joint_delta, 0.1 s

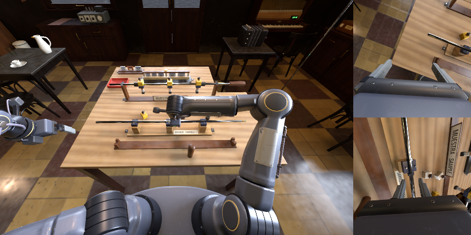R joints 7 56 62 102 93 -76 -5, 492 6 125, 42 0 -91, 91 -1 42, 34. L joints 115 53 130 108 109 -89 23, 326 488 236, 40 12 -91, 29 -96 0, 110. Torso joints 485. Base. Head 0 50. Camera 49 2 674, 64 0 -77, 0 -100 0

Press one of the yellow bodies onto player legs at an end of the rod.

R522466525478522479567504 L499499500499500500500500 B500500500
